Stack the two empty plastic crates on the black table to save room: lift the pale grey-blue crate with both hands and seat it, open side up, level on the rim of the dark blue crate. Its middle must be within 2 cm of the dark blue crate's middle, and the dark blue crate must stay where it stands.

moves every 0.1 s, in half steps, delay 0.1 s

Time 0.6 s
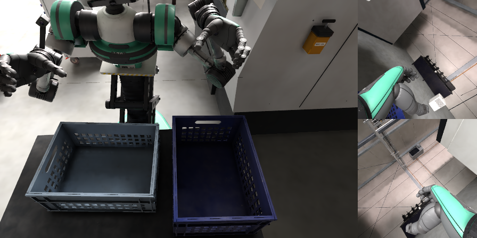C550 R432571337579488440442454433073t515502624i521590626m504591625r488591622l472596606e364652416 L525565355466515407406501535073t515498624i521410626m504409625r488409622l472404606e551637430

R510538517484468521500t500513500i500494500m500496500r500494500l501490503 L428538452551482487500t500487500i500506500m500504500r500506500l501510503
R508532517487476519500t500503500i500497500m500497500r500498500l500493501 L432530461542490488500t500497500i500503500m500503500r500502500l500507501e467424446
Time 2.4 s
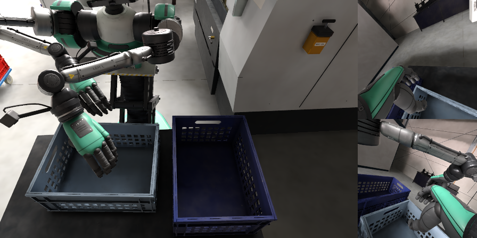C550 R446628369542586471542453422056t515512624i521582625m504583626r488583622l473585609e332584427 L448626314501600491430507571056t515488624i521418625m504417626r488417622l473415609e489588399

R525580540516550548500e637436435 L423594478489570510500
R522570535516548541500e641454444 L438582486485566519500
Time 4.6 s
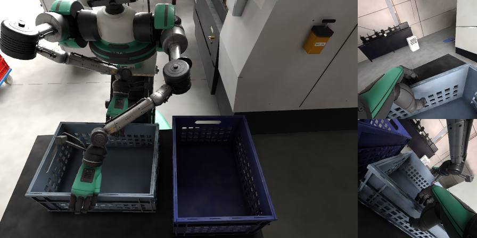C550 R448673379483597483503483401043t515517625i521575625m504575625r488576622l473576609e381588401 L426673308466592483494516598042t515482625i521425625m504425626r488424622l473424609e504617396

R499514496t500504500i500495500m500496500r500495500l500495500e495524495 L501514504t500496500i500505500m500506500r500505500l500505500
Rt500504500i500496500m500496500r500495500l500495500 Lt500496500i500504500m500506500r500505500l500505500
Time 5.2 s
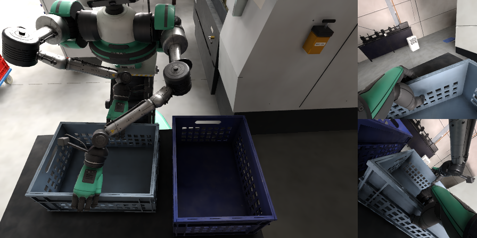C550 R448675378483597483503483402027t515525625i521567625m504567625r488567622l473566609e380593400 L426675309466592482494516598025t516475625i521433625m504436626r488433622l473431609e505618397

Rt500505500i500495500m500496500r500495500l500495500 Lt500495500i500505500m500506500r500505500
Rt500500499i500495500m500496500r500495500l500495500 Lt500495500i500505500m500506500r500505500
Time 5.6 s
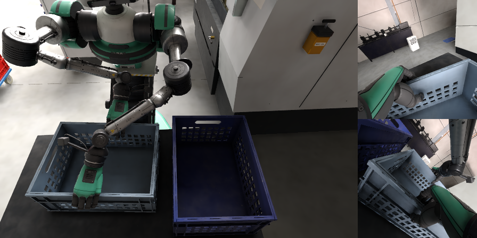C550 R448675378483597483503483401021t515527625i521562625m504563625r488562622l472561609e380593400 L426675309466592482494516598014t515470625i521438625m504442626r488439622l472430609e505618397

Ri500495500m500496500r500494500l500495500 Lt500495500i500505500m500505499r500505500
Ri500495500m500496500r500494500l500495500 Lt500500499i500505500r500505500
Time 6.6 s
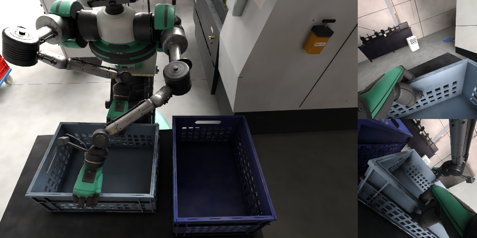C550 R448675378483597483503483401005t515530624i521547624m504552624r488549622l472551609e380593400 L426675309466592482494517598000t515464624i518450624m505449625r487449622l472431609e505618397

R501498498i498483490r501496498 Lr502509496l501502500
R501486498t504537481i496480489m501493498r501493496l501498499 L499488502l501502500
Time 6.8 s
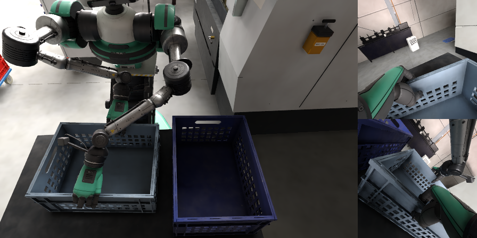C550 R448676378483597483503483401000t516533623i522547624m504549622r487549622l472550609e380593400 L426675309466592482495517598000t515463624i520450624m506449625r487449622l472432609e505618397

R501470496t504536482i497479489 L499472502l501502500
R501444498i497478489 L499442502
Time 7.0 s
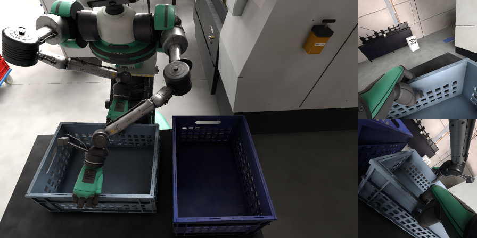C550 R448675378483597483504484401000t516533623i521547624m504548623r487548622l472550609e379593400 L426675309466593483495516599000t515463624i520449624m506449625r487449623l472433609e505618397

R499418502 L500416506
R500398506e478448519 L499394510e509476498
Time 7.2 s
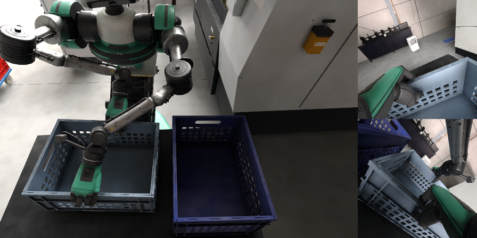C550 R448669378483597483504484401000t516533623i521547624m505548623r487547622l473550609e378591401 L426668309466592483495516599000t515463624i520450624m506449625r487449623l472433609e506616396

R501384511e480444522 L501386513m499512493r502510495l500501500e509446498
R500380515e479446524 L502386515e510432501
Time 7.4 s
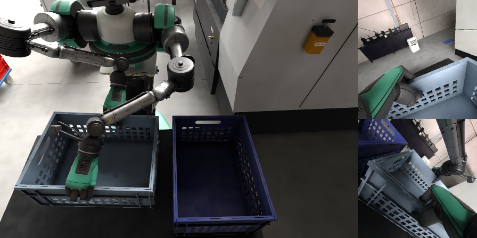C550 R448658379483597483504484401000t516533623i521546624m505547623r487547621l473549609e376586402 L426657310466592483494516598000t515463624i520449624m506449625r487449623l472433609e507613397

R499382518e481452524 L503386519l501502500e512440503
R500384525e485452525 L502388525e513450506
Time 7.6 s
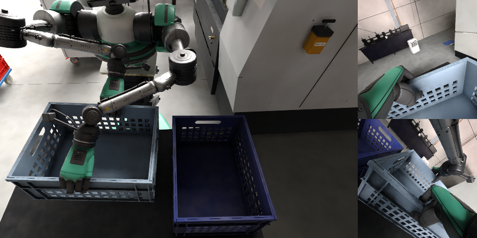C550 R448646380483597483503484401000t515533623i521546624m505547623r487547622l473549609e373581405 L426646311466592483495517598000t515463624i520449624m503449625r487449623l472434609e509606397

R502388532e489454526 L502390533m502511494l501502500e513450507
R502394540e493456527 L501396542e512454509
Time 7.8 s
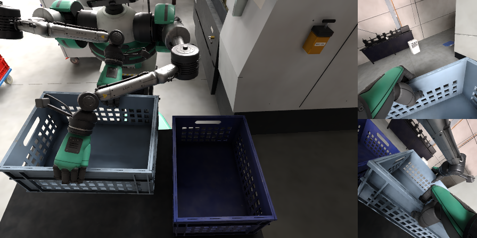C550 R448638382483597483503484401000t515533623i521546624m505547623r487547622l473549609e371576407 L427637313466592483494517598000t515463624i520449624m503449625r487449623l472435609e510601397

R500400546e497458526 L502404546e513456512
R501420544e500466523 L501424544t505463480i499517492m499512493l500502500e511464511
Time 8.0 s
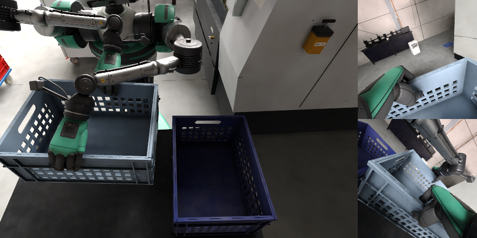C550 R448625387483597483503484401000t515533623i521546624m505547623r487547621l473549609e371572410 L427624318466592483495517598000t515463624i520449624m507449625r487449623l472436609e512596399

R502442533t505538481m500494496l499500500e502466523 L501446535
R501468521e501474519 L501470521
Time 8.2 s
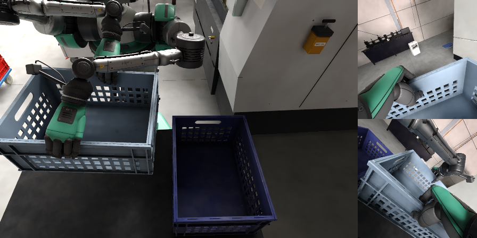C550 R448619390483597483503483401000t515533623i521546624m505547623r487547622l473549609e370568412 L427618321466592482495517598000t515463624i520449624m506449625r487449623l472436609e513592400

Re501486511 Li499517491m503510494r502511494l501502500
R499492502
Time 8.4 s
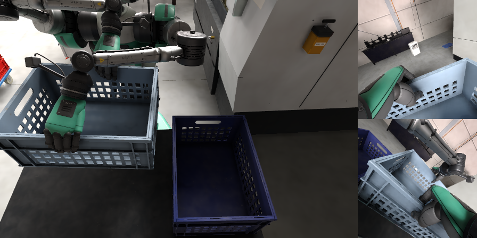C550 R448616393483597483503483401000t516533623i521546624m505547623r487547622l472550609e370565415 L427615324466592483495517598000t515464624i520450624m502450625r487449623l472437609e514590400

hold
R501492502498500499500t504538481i497479488r502494497l501499500 L501494502
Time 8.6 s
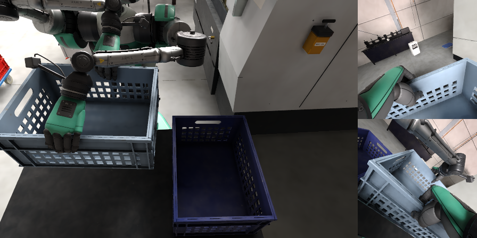C550 R448616393483597483503484401000t516533623i521546624m505547623r487547622l472550609e370565415 L427615324466592483495516599000t514464624i521450624m502450625r486449622l472438609e514590400

R505494503498496499500 L514494502500494500500
R510494503498492499500 L532494498501488498500
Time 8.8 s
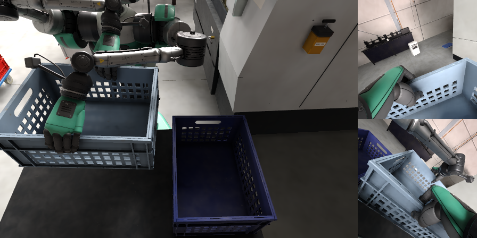C550 R448615393483597483504483401000t515533623i521546624m505547623r487547622l472550609e370565415 L427615324466592483495516599000t514464624i521450624m502450625r486449622l472438609e514590400

R515494500500486500500 L555494494501482498500
R521494499500478500500 L577494489500476500500
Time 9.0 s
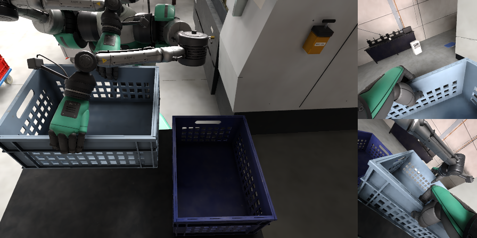C550 R449615393484597482508483402000t515533623i521546624m505547623r487547622l472550609e370565415 L431615323467593482491516598000t514464624i521450624m502450625r486449622l472438609e516590401

R526494496498474499500 L594494488500470500500e545496518
R527494493498472499500 L601494487501468498500e542492519
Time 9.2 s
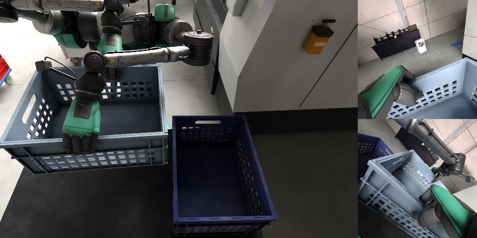C550 R452615392486597481517483403000t515532624i521546624m505547623r487547622l472550609e370566414 L440615321468592479482516597000t514464624i521450624m502450625r486449622l472438609e520591402

R527494491498470499500 L604494490501466498500i499516491r503512494l500501500e544496522
R526494488499468498500 L603496492501466498500e540496521
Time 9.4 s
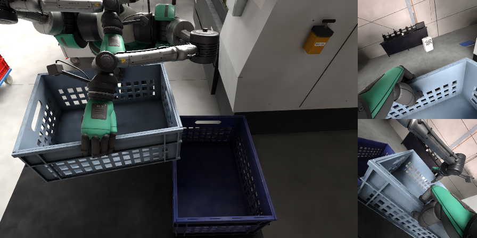C550 R455615391488597480527483405000t515532624i521546624m505547623r487547622l472550609e369567413 L451615319472593475472516594000t514464624i521450624m502450625r486449623l472438609e525590404

R526492486497468497500 L605492493499466498500e539496523
R527494484499470498500 L604492496501466498500e536496522
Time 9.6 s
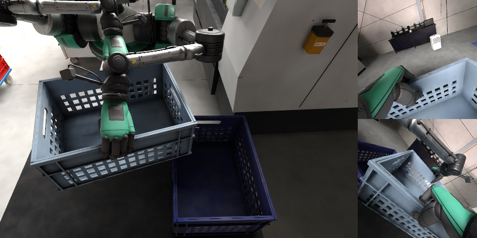C550 R458615390491597478538483409000t515532624i521546624m505547623r487547622l472550609e367569413 L462615318475593472461517591000t514464624i519450624m502450625r485449623l471438609e529590406

R528494480499470498500 L606494499501466498500e534500521
R530492479499470498500 L606494499501466498500i500516492m503511494l501502500e530498520
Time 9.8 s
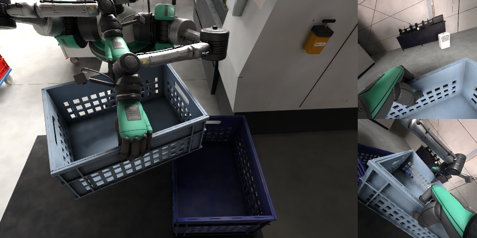C550 R461616388494597478548483414000t515532624i521546624m505547623r487547622l472550609e366571412 L473615317479593470451517586000t514464624i519450624m502450625r485449623l471438609e533590409

R529494477499468498500 L603494502501464496500e528500520
R530492473499468496500 L604490505501464496500e526500519
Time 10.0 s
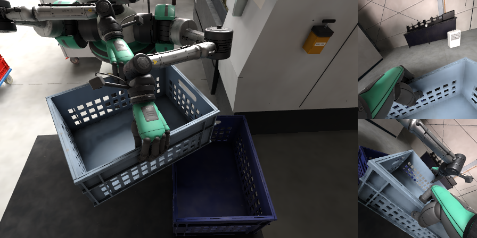C550 R463616386496597477555483418000t515532624i521546624m505547623r487547622l472550609e365574410 L482616316482593468444517581000t514464624i520449624m501450625r485449623l471439609e537591411

R530492471499468496500 L604494507501464498500e525500521
R533492467497468497500 L603496509500464500500e525502521
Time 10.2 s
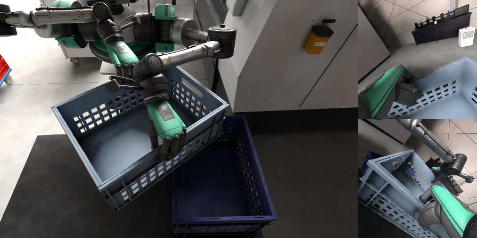C550 R467616383501597478566483427000t515532624i521546624m505547623r487547622l472550609e365576409 L496615316488593466433517572000t514464624i521450624m502450625r485449623l471439610e540591413

R536492466496468499500 L603494511500464500500e522500520
R537492462499468498500 L602494512501464498500e522502520
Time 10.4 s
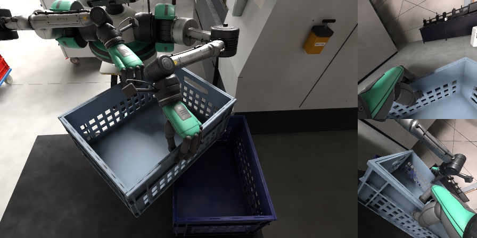C550 R471616379503597477574482435000t515532624i521546624m505547623r487547622l472550609e365579408 L507615316491593465425517564000t514464624i521449624m502450625r485449623l471439610e543591416

R540492459499468498500 L602492514501462498500e516500517
R540492457499466498500 L601492516500462500500e514498516
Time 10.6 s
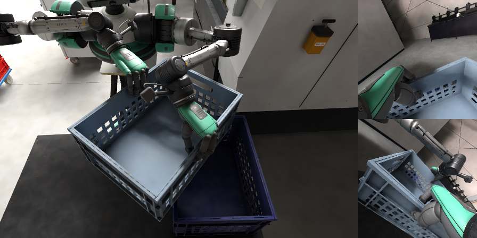C550 R474616376505597478580483442000t515532624i521546624m505547623r487547622l472550609e366582406 L516616317495593464419517557000t514464624i521449624m502450625r485449623l471439610e546592418

R543492455499466498500 L601494518500462500500t505463480r504513493l501502499
R548492453499466498500 L600494520501462498500
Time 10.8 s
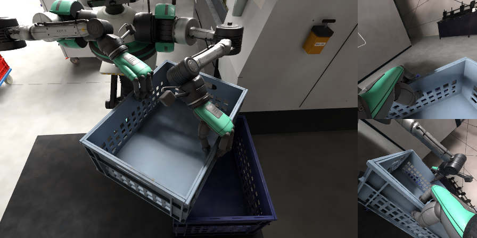C550 R479616371508598480588483455000t515532624i521546624m505547623r487547622l472550609e369584404 L530615319500593464411517543000t514464624i521449624m502450625r485449623l471440610e548592420

R550492451497466497500 L600492522501462498500
R553492448497464497500 L599492524500460500500
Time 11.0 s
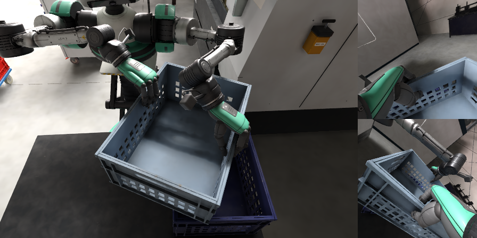C550 R484616365511598481593483467000t515532624i521546624m505547623r487547622l472550609e374588402 L541616320505593464407518532000t514464624i521450624m502450625r484449623l470441609e550593422

R558490445499464498500 L597492525500460500500e503498505
R560492444499464498500e598520499 L594494527500460500500e505496503
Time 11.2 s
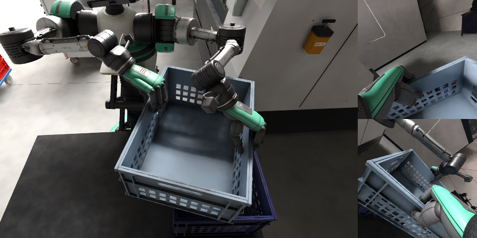C550 R490616359513598483596483480000t515532624i521546624m505547623r487547622l472550609e380592400 L552616322510593465403517519000t514464624i521450624m502450625r484449623l470441609e551593423

R558498451499468498500e605502509 L584494526500464500500e502498501
R553500456499472498500e608496522 L570500525500468500500t504462480r506514492l502499500e501500496
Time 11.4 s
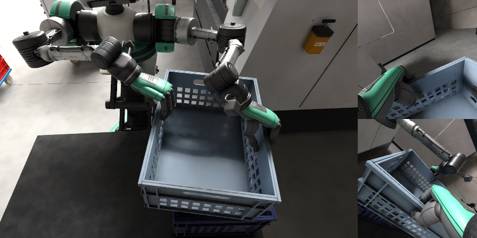C550 R496616353515598485598483492000t515532624i521546624m505547623r487547622l472550609e391594400 L563616325514593467402517506000t514464624i521449624m502450625r484450623l470441609e551593424

R541504469497480495500e591496522 L551506520500474500500t504463480i499515492r506513493l503501500e499502498
R526516486497488495500e552502516 L527516513500484500500e499506498
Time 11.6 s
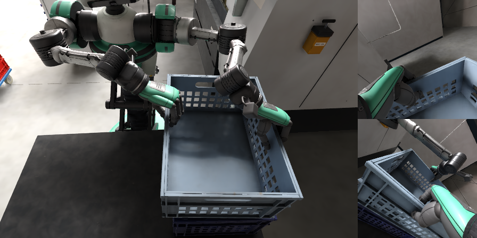C550 R500616349516598486599483500000t515532624i521546624m505547623r487547622l472550609e403594402 L569616326517593468401517499000t514464624i521450624m502450625r484450623l470441609e552593424

R511512497e521496506 L508512508500492500500e501504496
R503504503 Le501502498
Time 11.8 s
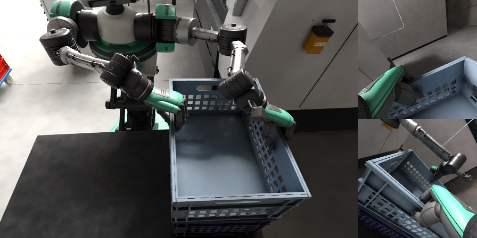C550 R503620347518597487598482506000t515532624i521546624m505547623r487548622l472550609e409594404 L573619328518593469402517493000t514463624i517449624m502450625r485449623l471442609e552594424

Li502515493r505514492l500501500
hold
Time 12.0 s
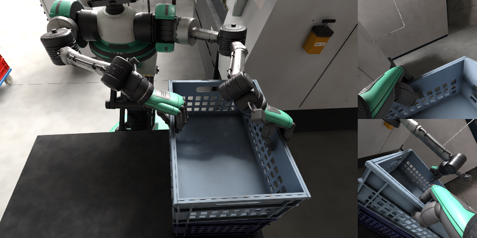C550 R503620347518597487598482506000t515532624i521546624m505547623r487548622l472550609e409594404 L573620328519593470402517493000t513463624i517449624m502450625r485449623l472442609e552595424

L495492503m503512493r504515492l498500500
R506494508 L497494503501498498500i496516492m503511493r502512493l498501500
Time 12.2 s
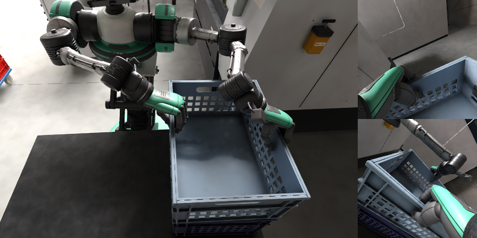C550 R503620347518597486598482506000t515532624i521546624m505547623r487548622l472550609e409594404 L573620328519593470402517492000t515464624i524450624m502450625r488450622l472442609e552595424

R510500515501504496500 L501498504501502496500m501510494r500510494
R511510520502506494500 L502504507m497508495r498508495l500502500
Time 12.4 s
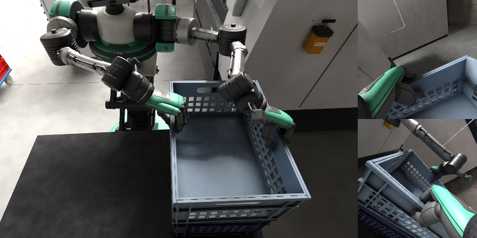C550 R503621347518597486598482506000t515532624i521546624m505547623r487547622l472550609e409594404 L573620328519593470402517492000t516464624i524450624m508450625r491450622l470442609e552595424

R509518519 L500514506501502496500i497515492m498509495r500510494
R507518512 L497518505m502511493r502512493l501502500
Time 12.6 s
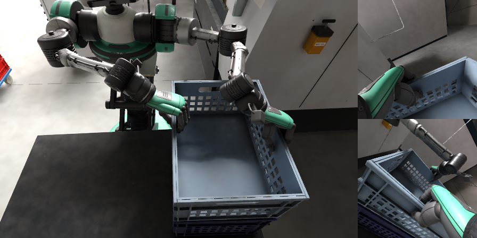C550 R505623349519597487598481503000t515532624i521546624m505547623r487548622l472550609e407595403 L575622329519593470402518494000t515464624i522450624m503450625r487449622l470443609e553595425

R504514507 L495518503
R503508505 L495510503i500515493m501511494r504514492
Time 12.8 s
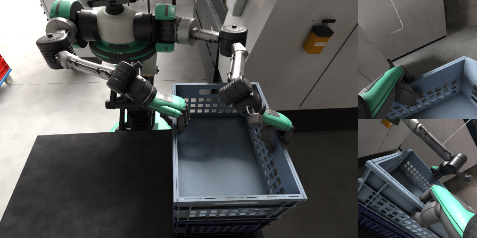C550 R505626350520597487598481503000t515532624i521546624m505547623r487548622l472550609e406597402 L575624329520593470402519495000t514463624i519449624m505450625r486449622l469443609e554596426

R503506505501502498500 L493502502
hold
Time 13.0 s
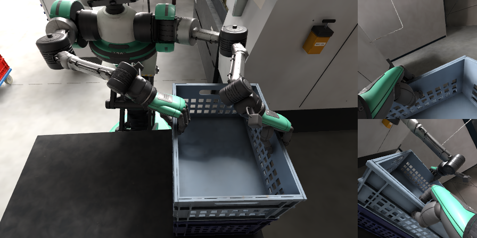C550 R505626350520597486598480503000t515532624i521546624m505547623r487548622l472551609e405597402 L575625329519593470402519496000t515464624i522449624m508450625r488450622l470443609e554597426

Li496516492m496509495r501510494l501502500
Rt506538481l500497499
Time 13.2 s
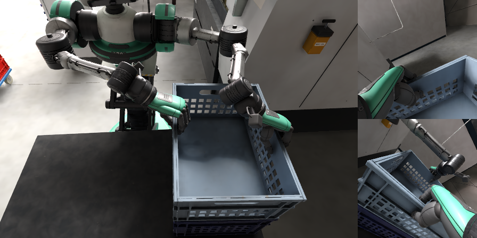C550 R505626350520597486598480503000t515532624i521546624m505547623r487548622l472551609e405597402 L575625329519593470402519496000t516464624i525450624m508450625r489450622l471443609e554597426

hold
Li499515492m501511494r502512493l501503499
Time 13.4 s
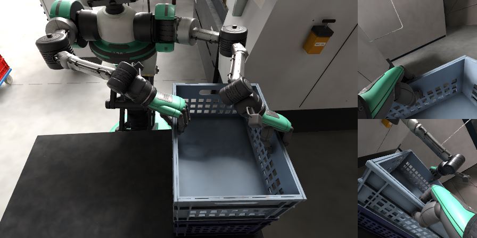C550 R505626350520597486598480503000t515532624i521545624m505547623r487548622l472550609e405597402 L575625329519593470402518496000t515463624i520449624m503450625r487450622l470443609e554597426

hold
hold
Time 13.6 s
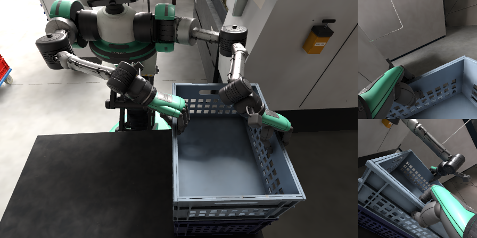C550 R505626350520597486598480503000t515532624i521545624m505547622r487548622l472550609e405597402 L575625329519593469402519496000t514464624i520449624m502450625r487450622l470444609e554597426

R503506503
hold
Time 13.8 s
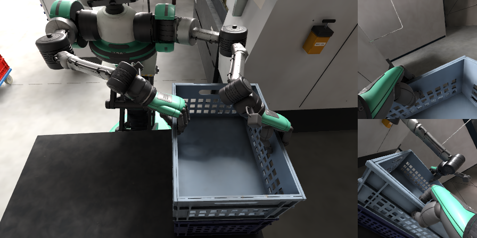C550 R505626350520597486598480503000t515532624i521545624m505547622r487548622l472550609e405597402 L575625329519593469402519496000t514464624i520449624m502450625r487450622l470445609e554597426

hold
Li500515493m503511493l500501500
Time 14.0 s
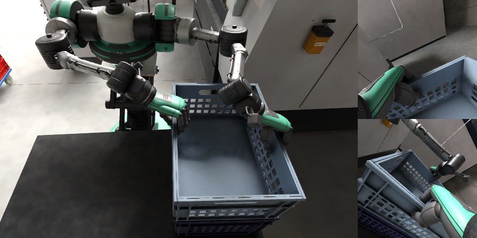C550 R505626350520597486598480503000t515532624i521545624m505547622r487548622l472550609e405597402 L575625329519593469402519496000t514464624i520449624m502450625r487450622l470445609e554597426

Ri497479488l502497499
hold
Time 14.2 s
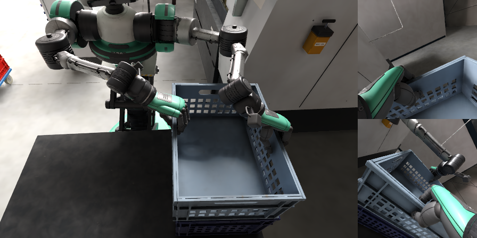C550 R505626350520597486598480503000t515532624i521545624m505547622r487548622l472550609e405597402 L575625329519593469402519496000t514464624i519449624m503450625r487450622l470445609e554597426

Rt506538482i497480488r502494497l501497499 Lt504463481i502513494m498509495r502509495l501502500
Rt503519494i499490495m500497498r501497499l500498499 L494502498t501481493i501506497m498504498r501505497l501501500
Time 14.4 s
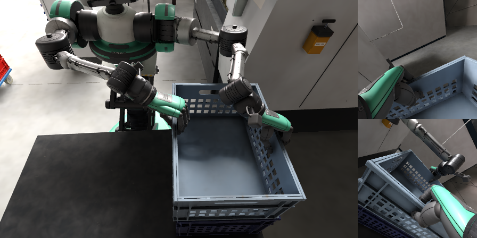C550 R505626350520597486598480503000t515532624i521545624m505547622r487548622l472550610e405597402 L575625329519593469402519496000t514464624i518450624m507450624r487450621l469445609e554597426

R501502502t500499500i500501500m500501500r499500500l499500500 L496502499t499500500i499500500m500501500r500499500l501500500
R501500502r499501500l500501500 Lt500501500i497499500m501499500l500499500
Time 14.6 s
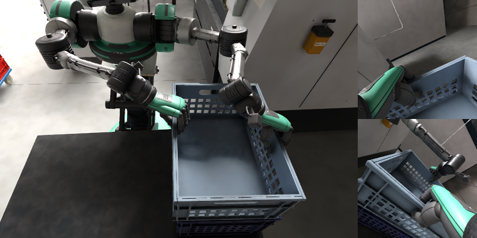C550 R505626350520597486598480503000t515531624i519546624m505547623r487548622l472550609e405597402 L575625329519593469402519496000t515464624i520449624m506450625r487450621l469444609e554597426

Rt501499499i502502500m500502500r500502500l500502500 L498502499t500501500i499499500m501498500r500498500l499498500
Rt501499499i501502500m500503500r501503500l500502500 Lt500501500i499498500m501498500r500497500l499498500
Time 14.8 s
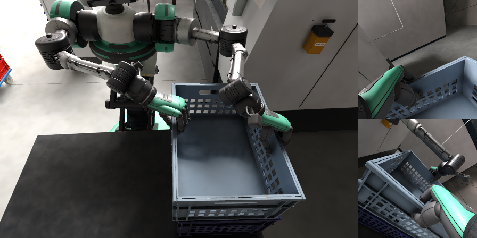C550 R505626350520597486598480503004t514529624i520547624m505548623r486548622l472551610e405597402 L575625329519593470402519495003t514467624i518449624m507449625r487449621l469443609e554597426

Rt501498499i501504500m500504500r500504500l500504500 Lt500502500i499496500m501497500r500496500l499498500
R500500500t501494500i501515501m500512502r500513500l500513500 Lt500508499i500489500m500491500r500489500l502490500
